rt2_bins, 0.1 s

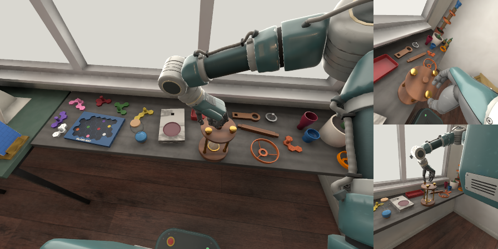R 470 -5 237, 0 0 -100, 16 -99 0, 34, tips 15 22 124, 24 71 125, 6 71 125, -10 41 66, -21 39 60. Base. Camera 127 12 669, 59 11 -80, 18 -98 0

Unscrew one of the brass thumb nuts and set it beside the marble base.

0 128 128 126 128 128 109 165 128 128 128 128 128 128 128 128 128 128 128 128 128 128 128 128 128 128
